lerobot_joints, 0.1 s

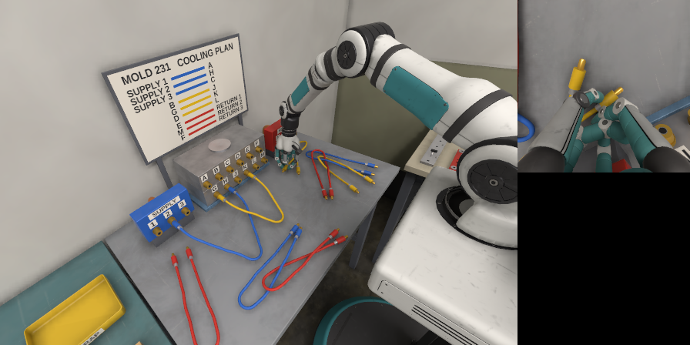R joints 21 66 69 10 48 -36, 666 -201 17, -1 14 -99, 99 14 1, 13, tips 0 -14 148, -14 4 119, 9 13 149, -7 11 147, 20 7 91. Torso joints 774. Base. Camera 140 459 678, 57 -53 -63, -73 -68 -9
{"j1.pos": 21.2, "j2.pos": 66.4, "j3.pos": 68.9, "j4.pos": 9.6, "j5.pos": 48.5, "j6.pos": -35.6, "grip.pos": 8, "thumb_x.pos": 0.0, "thumb_y.pos": -13.6, "thumb_z.pos": 147.9, "index_x.pos": -14.4, "index_y.pos": 4.3, "index_z.pos": 118.9, "middle_x.pos": 9.3, "middle_y.pos": 12.8, "middle_z.pos": 149.1, "ring_x.pos": -7.3, "ring_y.pos": 11.3, "ring_z.pos": 147.4, "little_x.pos": 20.2, "little_y.pos": 7.3, "little_z.pos": 90.8, "t1.pos": 773.8, "forward.pos": 0.0, "left.pos": 0.0, "turn_left.pos": 0.0}

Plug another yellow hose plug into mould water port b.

{"j1.pos": 21.2, "j2.pos": 66.6, "j3.pos": 68.7, "j4.pos": 9.7, "j5.pos": 48.5, "j6.pos": -35.8, "grip.pos": 0, "thumb_x.pos": 0.0, "thumb_y.pos": 9.0, "thumb_z.pos": 133.1, "index_x.pos": -16.1, "index_y.pos": 5.5, "index_z.pos": 116.5, "middle_x.pos": -0.5, "middle_y.pos": -2.4, "middle_z.pos": 139.0, "ring_x.pos": 0.7, "ring_y.pos": -1.5, "ring_z.pos": 139.0, "little_x.pos": 20.2, "little_y.pos": 6.8, "little_z.pos": 93.8, "t1.pos": 773.6, "forward.pos": -0.2, "left.pos": -0.1, "turn_left.pos": 0.0}
